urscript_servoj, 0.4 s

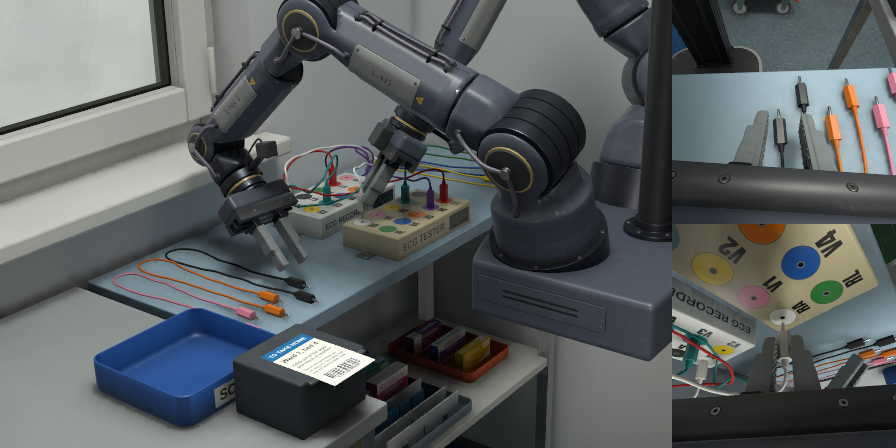R joints -33 45 -6 117 -32 -3 4, 433 70 85, 33 45 -83, -81 59 0, 13. L joints 0 64 -13 68 -16 95 -5, 430 268 46, -74 11 -67, 15 99 0, 28. Torso joints 520. Base. Camera -616 1417 707, 59 -72 -36, -78 -63 -3
servoj([-0.5802, 0.7919, -0.1037, 2.0349, -0.5501, -0.0577, 0.0730]) # right
rq_move(225) # right
servoj([-0.0043, 1.1193, -0.2328, 1.1897, -0.2740, 1.6528, -0.0836]) # left
rq_move(190) # left
set_torso([0.520])
set_base([0.000, 0.000, 0.0000])

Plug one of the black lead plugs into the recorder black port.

servoj([-0.5839, 0.7994, -0.1086, 2.0327, -0.5476, -0.0628, 0.0727]) # right
rq_move(255) # right
servoj([-0.0008, 1.1298, -0.2321, 1.1855, -0.2746, 1.6426, -0.0832]) # left
set_base([0.000, 0.000, -0.0004])
